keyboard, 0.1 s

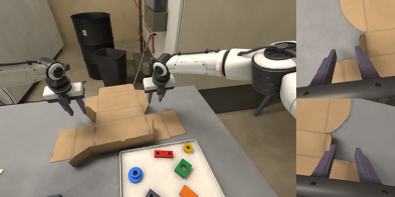R 33 463 547, -9 93 36, 97 0 24, 46. L -323 463 461, -6 97 24, 97 0 24, 45. Base. Head -10 40. Camera 535, 0 64 77, 100 0 0

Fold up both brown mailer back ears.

R> a11 f1 s3 L> d12 f1 w3
